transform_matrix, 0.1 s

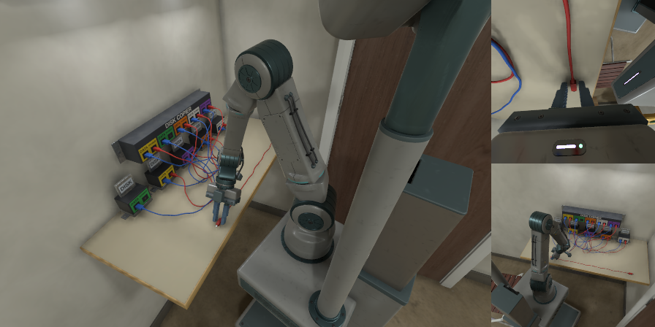R 335 119 15, -13 48 -87, -97 -26 0, 22. Base. Camera -93 442 676, 52 -58 -62, -77 -64 -4
matrix: 0.228 -0.965 -0.130 0.335 -0.837 -0.262 0.481 0.119 -0.498 -0.001 -0.867 0.015; gripper: 0.022
base: 0.000 0.000 0.000

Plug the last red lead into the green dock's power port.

matrix: 0.228 -0.965 -0.129 0.335 -0.837 -0.262 0.480 0.119 -0.497 -0.002 -0.868 0.013
